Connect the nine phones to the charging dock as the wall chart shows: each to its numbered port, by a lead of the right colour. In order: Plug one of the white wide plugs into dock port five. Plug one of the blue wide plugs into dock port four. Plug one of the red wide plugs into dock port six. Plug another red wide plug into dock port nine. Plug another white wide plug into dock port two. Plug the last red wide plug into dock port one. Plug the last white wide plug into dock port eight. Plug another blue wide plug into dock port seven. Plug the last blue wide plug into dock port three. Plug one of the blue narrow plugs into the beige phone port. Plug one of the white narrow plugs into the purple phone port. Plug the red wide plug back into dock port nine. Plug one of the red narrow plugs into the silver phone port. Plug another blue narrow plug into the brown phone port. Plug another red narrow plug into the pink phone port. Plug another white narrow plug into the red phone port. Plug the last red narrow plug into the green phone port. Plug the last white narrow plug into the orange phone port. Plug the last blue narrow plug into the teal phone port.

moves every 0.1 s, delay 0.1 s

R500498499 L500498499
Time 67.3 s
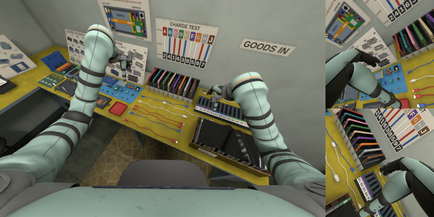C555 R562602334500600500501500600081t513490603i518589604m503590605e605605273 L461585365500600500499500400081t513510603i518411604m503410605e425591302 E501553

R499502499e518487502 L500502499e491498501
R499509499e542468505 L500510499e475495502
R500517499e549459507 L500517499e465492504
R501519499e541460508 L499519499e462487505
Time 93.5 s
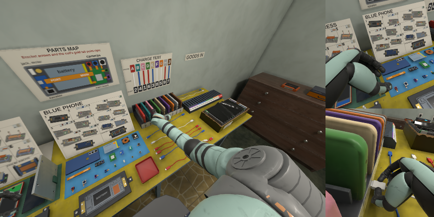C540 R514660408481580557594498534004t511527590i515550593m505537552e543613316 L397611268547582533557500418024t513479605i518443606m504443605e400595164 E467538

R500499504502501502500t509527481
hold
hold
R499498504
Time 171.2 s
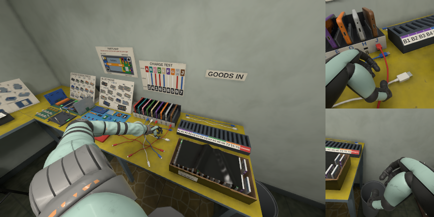C537 R618613246460582541571500570014t514521591i514558591m506537562e590604148 L496658380554582480466500406014t514479590i514442591m505464562e416582328 E544535

hold
L501498499
hold
L501498498
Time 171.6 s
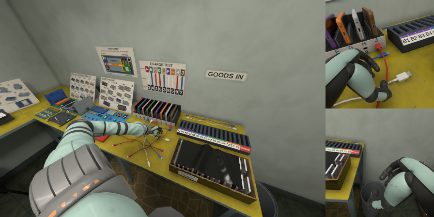C537 R618613246460582541572500570014t514521591i514558591m506537562e590604148 L496658379554582480466500406014t514479590i514442591m505464562e416583328 E544535

hold
hold
hold
L509504497
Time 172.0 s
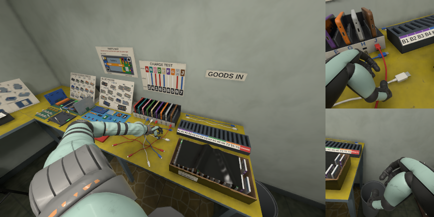C537 R618613246460582541571500570014t514521591i514558591m506537562e590604148 L496658379554582480466500406014t514479590i514442591m505464562e416583328 E544535

L518510494500501500500
L519514493500502500500
L516515494501502500500
L511513496
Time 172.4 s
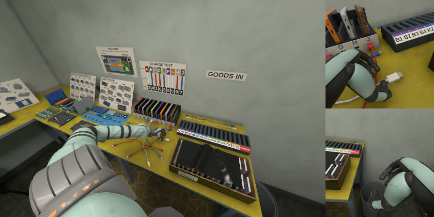C537 R618613246460582541572500570014t514521591i514558591m506537562e590604148 L502663377553582479464500407014t514479590i514442591m505464562e419590327 E544535

L504510497
L501504498i500501500
hold
L500501499
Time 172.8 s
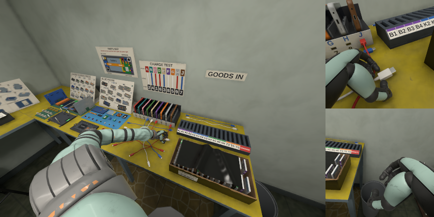C537 R618613246460582541571500570014t514521591i514558591m506537562e590604149 L505667377553582480463501407014t514479590i514441591m505464562e422595326 E544535

hold
Lt500498500i500503500
Lt500495500i500505500
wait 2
Lt500502500i501505500
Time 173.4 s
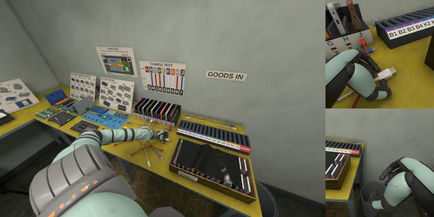C537 R618613246460582541572500570014t514521591i514558591m506537562e590604149 L505667377553582480463501407010t514476590i514443592m505464562e422595326 E544535

Lt500504500
Li501505500
Li500505500
Li500505500
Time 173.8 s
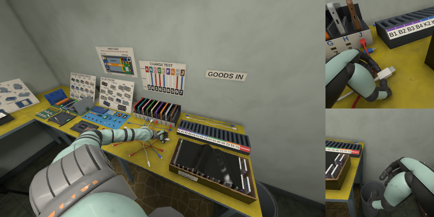C537 R618613246460582541571500570014t514521591i514558591m506537562e590604149 L505667377553582480463501407010t515477590i515447592m505464562e422595326 E544535

Li500505500
L499501498i500505500
Li500505500
Li501505500
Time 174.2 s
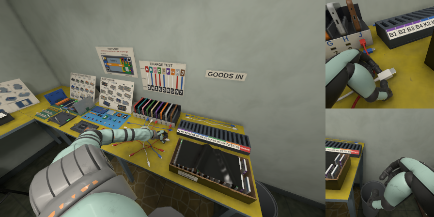C537 R618613246460582541571500570014t514521591i514558591m506537562e590604149 L505667377553582480463501407009t515479590i515450592m505464562e422595326 E544535

Lt500497499i501503498
Lt501489497i502509494m500500498
Lt501483494i503514490m500500497
L499500499t501482492i503517489
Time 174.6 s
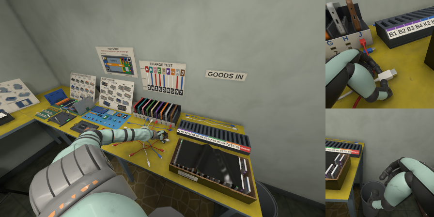C537 R618613246460582541571500570014t514521591i514558591m506537562e590604149 L505667377553582480463501407006t515477590i516452591m505464561e422595326 E544535

L499497499t501482491m500500497
L499493500t501482490i504518487m500500497
L498487501t501483491i504518488
L496482501t500487494i503515492m500500497
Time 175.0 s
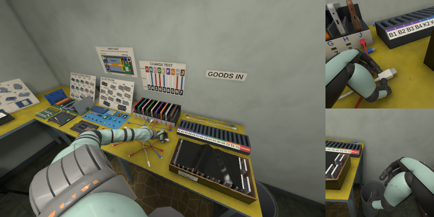C537 R618613246460582541571500570014t514521591i514558591m506537562e590604148 L505665376553582479463500407005t516475591i515452593m505464557e421594326 E544535

L493481501t499491496i502512494
L493482501t500490495m500500498
L495488500i502512493m500500498
Lm500499498
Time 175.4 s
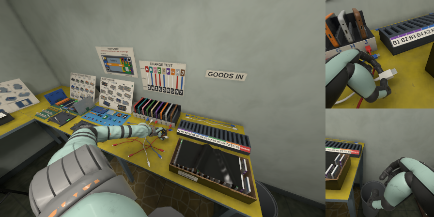C537 R618613246460582541571500570014t514521591i514558591m506537562e590604149 L503659377553582480463501407005t515475591i519452593m505464555e418590326 E544535

hold
hold
hold
hold
L499498500
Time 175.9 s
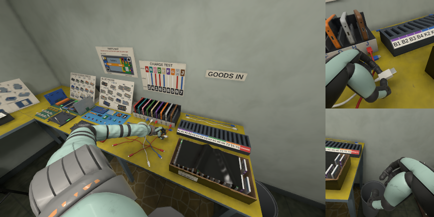C537 R618613246460582541571500570014t514521591i514558591m506537562e590604148 L502658377553582479463500407005t515475591i515452594m505463553e418589326 E544535

hold
hold
hold
L499498499
